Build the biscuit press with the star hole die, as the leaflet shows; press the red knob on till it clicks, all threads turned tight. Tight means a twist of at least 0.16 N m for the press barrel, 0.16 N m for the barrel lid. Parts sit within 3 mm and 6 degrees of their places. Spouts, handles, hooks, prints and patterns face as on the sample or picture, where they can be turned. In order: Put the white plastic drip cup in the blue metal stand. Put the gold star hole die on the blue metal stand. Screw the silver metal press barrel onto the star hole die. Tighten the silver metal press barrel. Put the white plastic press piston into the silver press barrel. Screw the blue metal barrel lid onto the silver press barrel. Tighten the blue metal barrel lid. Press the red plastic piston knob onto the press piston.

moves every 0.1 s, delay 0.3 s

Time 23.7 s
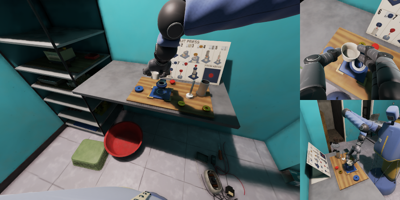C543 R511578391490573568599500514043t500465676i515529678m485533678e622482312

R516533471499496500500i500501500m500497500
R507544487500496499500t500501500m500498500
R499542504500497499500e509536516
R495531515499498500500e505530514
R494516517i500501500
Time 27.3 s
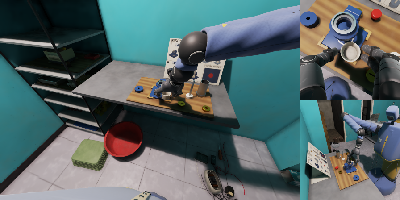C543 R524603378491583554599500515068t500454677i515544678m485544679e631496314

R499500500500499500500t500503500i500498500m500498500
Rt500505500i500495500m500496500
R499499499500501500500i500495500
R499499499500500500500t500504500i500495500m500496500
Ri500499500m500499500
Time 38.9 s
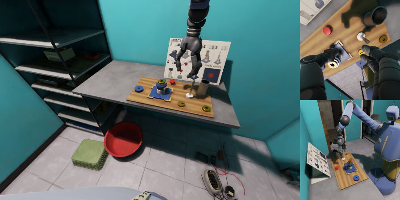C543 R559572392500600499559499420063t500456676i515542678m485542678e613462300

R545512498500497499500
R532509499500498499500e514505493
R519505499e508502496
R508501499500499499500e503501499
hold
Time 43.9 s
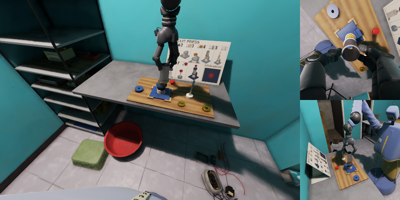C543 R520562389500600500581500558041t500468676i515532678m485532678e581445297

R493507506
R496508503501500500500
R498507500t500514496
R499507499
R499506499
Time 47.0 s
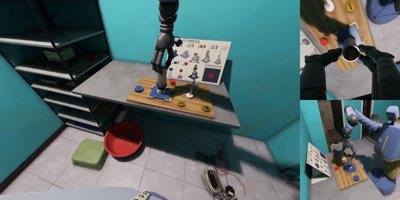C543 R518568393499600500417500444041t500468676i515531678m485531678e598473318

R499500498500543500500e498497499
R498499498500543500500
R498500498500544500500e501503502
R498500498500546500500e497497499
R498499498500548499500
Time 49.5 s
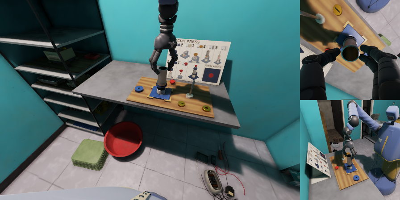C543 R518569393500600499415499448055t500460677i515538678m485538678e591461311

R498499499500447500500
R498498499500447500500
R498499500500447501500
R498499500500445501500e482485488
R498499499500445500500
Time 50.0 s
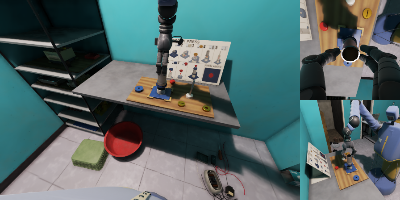C543 R518569393500600499505499400055t500460677i515538678m485538678e582452305

R498498498501445500500
R498499499500449501500t500505500i500495500m500495500
R499499499500458501500
R499499500500472500500t500505500i500495500m500495500e488494494
Rt500505500i500495500m500496500
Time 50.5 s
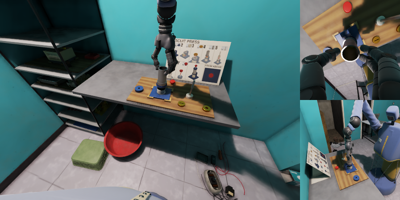C543 R518569393501600499580499441053t500461677i515537678m485537678e572444298

R499499499500506500500t500508498i500495499m500494499
R499499499500522500500t500521493i500485496m500484495
R500499500500536500500t500532487i500476492m500475491
R499499500501547500500t500529488i500479493m500478492e518513513
R500498500501554500500t500528490i500479494m500478494
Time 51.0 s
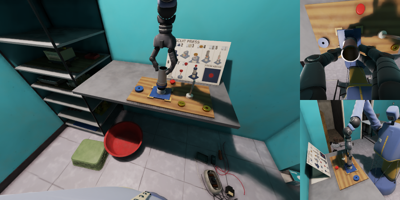C543 R518569393501600499587499450042t500467676i515531678m485531678e571443297

R500498499500556499500t500527491i500480494m500479494
R500498499500556499500t500526491
R500498499500555499500i500481495m500480494e517518515
R500498499500554500500t500525492i500482495m500481495
R499498499500553500500t500524492e515518513
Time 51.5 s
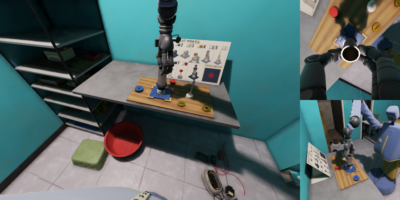C543 R518569393500600499500499400040t500468676i515530677m485531678e582451304

R500498499500553499500i500483495m500482495
R499498498500553499500t500523492
R499498498500552499500t500522493i500484496m500482495e512517512
R499498498500551499500m500483495
R499498498500551499500t500521493
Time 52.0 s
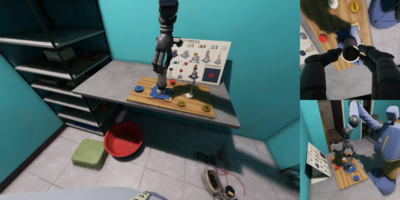C543 R518569392499600499423499436041t500468676i515531677m485531678e591460310

R499498498500551499500i500485496m500484496e508516511
R498498498500552499500t500520494
R498498498500552499500e505514510
R498498498500551499500
R498498498500551499500t500517495i500487497m500486497e503513509
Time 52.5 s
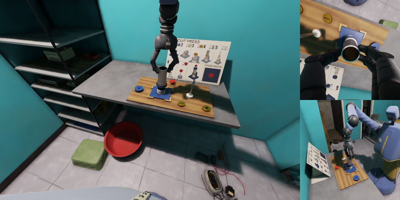C543 R518569392499600500403499524041t500468676i515531678m485531678e597468315

R498498499500545499500t500508498i500494499m500494499e498501501
R498498499500537500500t500499500i500501500m500501500e489484492
R498498499500523500500t500498500i500502500m500502500e488482491
R498498499500510500500t500497500i500503500m500503500
Rt500497500i500503500m500503500
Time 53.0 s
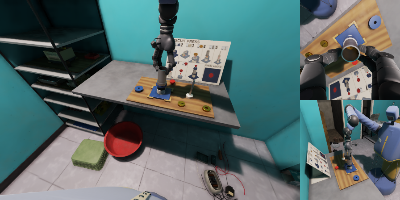C543 R518569392499600501453499588043t500466677i515532678m485532678e597470316

Rt500496500i500504500m500504500
R499499499
hold
R499499499500489499500e492492496
R499499500500474500500i500501500e489486492
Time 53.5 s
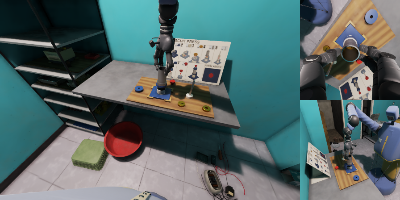C543 R518569392499600501461499592053t500461677i515537678m485538678e596467314

R499499500500461500500
R499499499500453500500
R500499500500449500500e488486492
R499499501500448500500
R499499500500448500500e485484490
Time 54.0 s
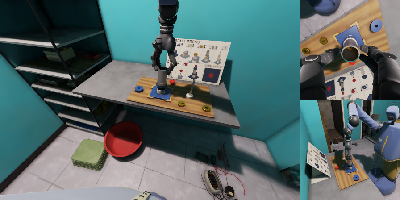C543 R518569392499600500416499554054t500461677i515538678m485538678e592461311

R499499500500447500500
R499498500500447500500e483485490
R499499500500447501500
R498499500500447501500e481486489
R498499500500446500500
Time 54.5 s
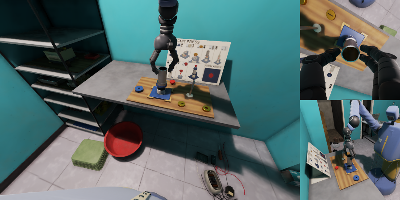C543 R518569392500600500404500470054t500461677i515538678m485538678e584453305

R498499500500445500500
R498499500500445500500e478487489
R498499500500445501500
R498498499500444501500
R498499499500443501500e474487488
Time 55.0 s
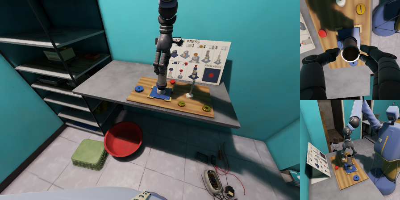C543 R518569393500600499472499404054t500461677i515538678m485538678e573444298

R498499499501442500500
R498498499500442500500t500501500i500499500m500499500
R499499499500448500500t500505500i500495500m500495500e487496495
R499499499500458501500e504502503
R500499499500473501500t500505500i500495500m500495500e514506507
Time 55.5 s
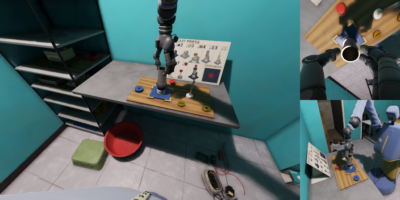C543 R518569393501600499576499435054t500461677i515537678m485538678e559438291

R500499499500490500500t500501500i500499500m500499500e514507508
R498500499500508500500t500516495i500489497m500489497e520511513
R498499499500523500500t500529490i500480494m500479494e530516519
R500499499500537500500t500535486i500474491m500473491
R500498499500548499500t500531487i500475492m500475492
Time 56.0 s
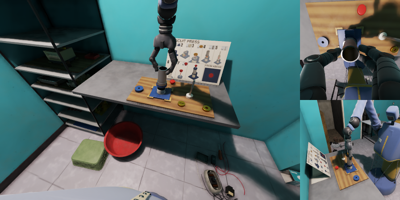C543 R518569393500600500591500458044t500466676i515532678m485533678e565439293

R500498499500554499500t500530489i500477493m500476493
R500498499500556499500t500528490i500479494m500478494
R500498499500556499500t500526491i500480494m500480494
R500498499500555499500t500525491i500481494m500481494
R500498499500554499500t500524492i500482495m500482495e516518514
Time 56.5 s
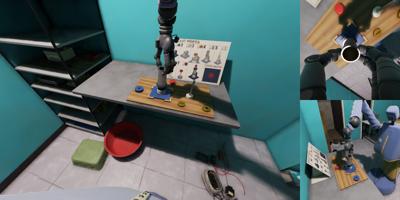C543 R518569393500600499519499402041t500468676i515531677m485531678e579448301

R500498499500554499500t500523492i500483495
R499498499500553499500t500523493m500483495e514517513
R499498499500549500500
R499498498500544499500t500522493e506509506
R499498499500543499500i500484496
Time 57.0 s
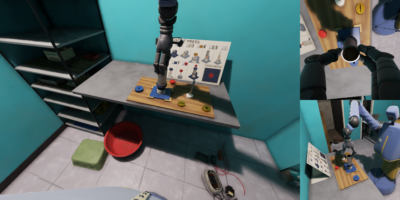C543 R518570393499600499436499423041t500468676i515531678m485531678e588457308

R499498498500547499500e507512508
R499498498500550500500t500521494i500485496m500484496
R499498498500551500500t500520494e509515510
R499498498500551499500m500484496
R498498498500550499500t500519494i500485496m500485496
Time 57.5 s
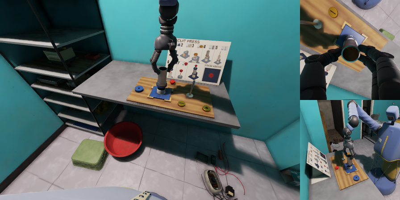C543 R519570392499600500400499507041t500468676i515531678m485532678e594464312

R498498499500549499500t500518495e506515510
R499498499500543500500t500517495i500486496m500486496e500505504
R499499499500535499500e493492496
R499499499500527499500t500516495i500487496e489486493
R499498499500520500500e490486492
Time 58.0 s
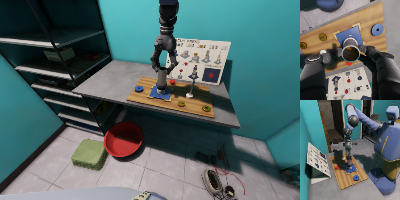C543 R518570392499600501434499575041t500468676i515531678m485532678e598470316

R500498499500512500500m500487497e493490495
R500498500500506500500m500486497
Rt500517495i500486496m500486496
hold
R499499499500500500500
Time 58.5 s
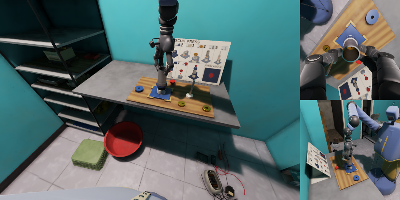C543 R518570392500600501460499592041t500468676i515531678m485532678e594464312

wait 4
R499499499500500500500
hold
hold
hold
Rt500511497i500491498m500490498
R500498500500499499500t500503500i500498500m500498500
R500498500500500499500t500499500i500501500m500501500
R500497500500502500500t500498500i500502500m500502500
R499492500t500497500i500503500m500503500
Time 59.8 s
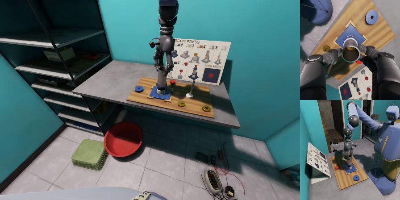C543 R518570392499600501460499592042t500468676i515532678m485532678e594464312

R500484499t500495500i500504500m500505500e493487491
R503476498500501502500t500495500i500505500m500504500e496479482
R508472497502503505500t500505500i500495500m500495500e512484479
R518481495503505510500t500513500i500488500m500488500e542499479
R527492494503507514500i500488500m500487500e567515480
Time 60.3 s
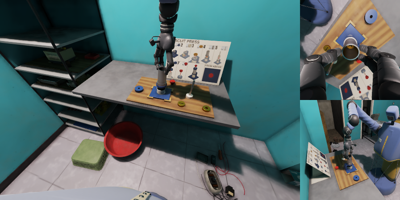C543 R519564392498600501462499592053t500462677i515537678m485538678e593459308

R533499493503509516500t500504499i500497499m500496499e579528480
R533500493503509517500t500515495i500488497m500488497e580536478
R531500493503509518500t500505498i500496499m500496499e577540475
R530499493502509518500t500515495i500489497m500488497
R532499492502509519500t500494503i500502502m500503502
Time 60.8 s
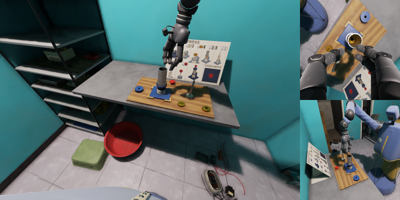C543 R532559389476597508476486596027t500476676i515526677m485525677e624466296

R533502492501508520500i500503502m500504502
R534504493501508521500e564557463
R533508493500509521500e558559461
R532511493499509522500m500501500e554564460
R530516493499508523500e548569461
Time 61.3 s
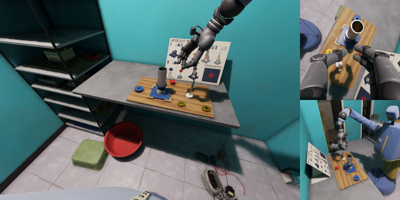C543 R549560386446583518498478598024t500476677i515523678m485523678e659491279

R528521494499507524500e541569461
R525525494498506524500
R523529495497506524500
R522531495497505523500
R521531495497504523500
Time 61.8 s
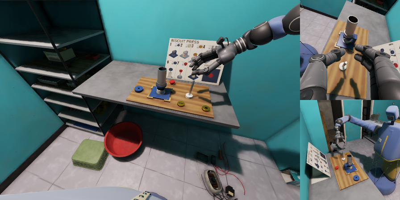C543 R564569383421556526520484597025t500475677i515523678m485524678e682523259

R517527496497503520500
R512521497498502515500e507537484
R506512498499501510500e504521490
R501504499e502510496
hold
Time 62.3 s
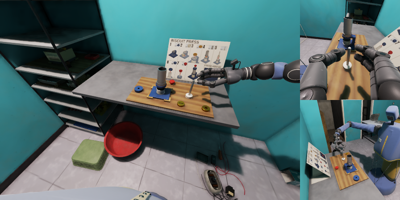C543 R574583381408527530530499595025t500475677i515523678m485524678e689551246

hold
hold
hold
R493500500
R486502501
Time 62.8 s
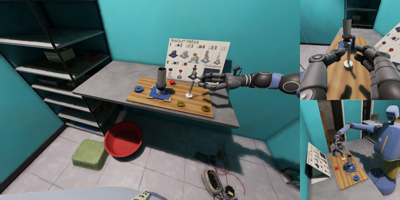C543 R575584381407523530531500595025t500475677i515523678m485524678e690553245

R482504503
R481504504t500505500i500496500m500495500
R483503504t500506500i500495500m500490500
R486502503t500506500i500495500m500495500
R491500502500499501500t500506500i500495500m500494500
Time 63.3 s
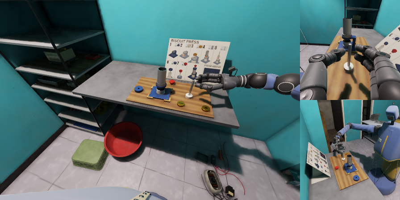C543 R568586382407523530530500595021t500478677i515522678m485521678e689554249

Ri500495500
R499499500500500500500t500504499i500497499m500496499
Rt500514493i500490495m500489495
R499499499500501500500t500523488i500484492m500482491
Rt500520490i500486494m500484493
